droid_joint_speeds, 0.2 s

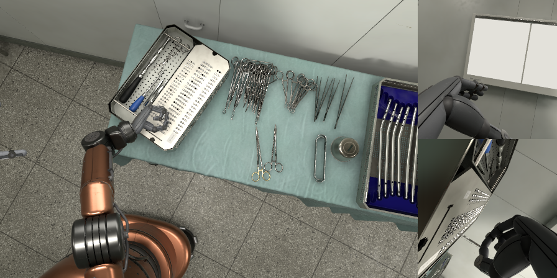R joints -23 77 -6 72 74 -73 -116, 634 -105 129, 11 -92 -37, 99 10 5, 0, tips 15 31 90, 17 43 91, 6 37 57, -8 35 51. L joints -9 -2 -6 134 -16 -35 51, 499 135 467, 64 -69 -35, -77 -52 -37, 81, tips 13 10 103, 18 -89 104, 3 -89 105, -11 -90 102. Torso joints 206. Camera 500 -255 1072, 11 3 -99, 22 -98 0

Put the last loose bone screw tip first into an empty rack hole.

[0.00, 0.06, -0.02, -0.04, -0.01, -0.02, 0.00, 1.00, 0.000, 0.000, 0.000, 0.000, 0.000, 0.000, 0.000, 0.000, 0.000, 0.000, 0.000, 0.000, 0.00, 0.00, 0.00, 0.00, 0.00, 0.00, 0.00, 0.00, 0.000, 0.000, 0.000, 0.000, 0.000, 0.000, 0.000, 0.000, 0.000, 0.000, 0.000, 0.000, 0.000]
